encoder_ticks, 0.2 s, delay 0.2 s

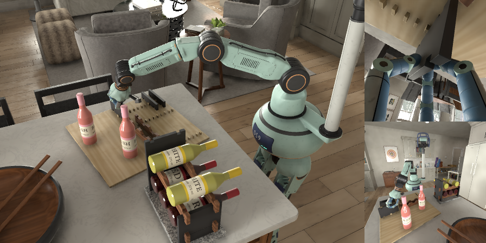R joints 21 58 50 -30 56 -17, 651 -373 92, 8 -50 -86, 99 17 -1, 6, tips 0 -15 145, 6 7 142, -5 7 141. Torso joints 320. Base. Camera 927 929 954, -34 -73 -60, -90 43 -2
2291,2705,2615,1707,2686,1857,6,0,-15,145,6,7,142,-5,7,141,320,0,0,2048

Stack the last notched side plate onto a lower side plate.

2284,2654,2603,1723,2743,1828,23,0,13,126,-20,-11,118,19,-12,118,320,0,0,2048
